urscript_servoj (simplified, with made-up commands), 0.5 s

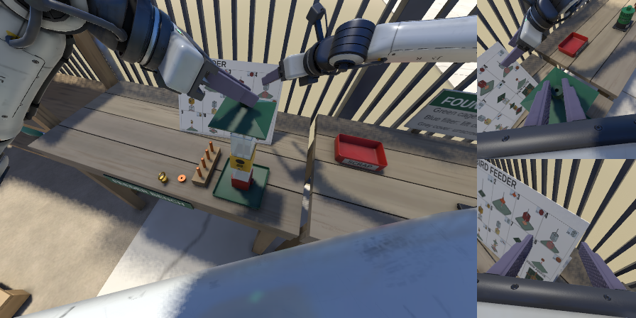R joints 118 56 -122 109 -125 43 64, 636 -257 262, 78 11 -62, 14 -99 0, 88. L joints 77 22 -53 113 -99 75 10, 424 -93 355, 20 -74 -64, -97 -26 0, 21. Torso joints 402. Base. Head -12 54. Camera 142 -16 541, 58 -12 -81, -21 -98 0
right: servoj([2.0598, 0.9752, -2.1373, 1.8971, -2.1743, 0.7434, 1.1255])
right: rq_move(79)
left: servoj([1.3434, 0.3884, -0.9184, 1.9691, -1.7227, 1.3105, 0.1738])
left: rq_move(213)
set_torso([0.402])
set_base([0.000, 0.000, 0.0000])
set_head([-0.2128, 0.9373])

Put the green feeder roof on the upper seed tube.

left: servoj([1.2519, 0.4215, -0.9647, 2.0157, -1.7947, 1.2503, 0.1539])
left: rq_move(255)
set_base([0.000, 0.000, 0.0003])
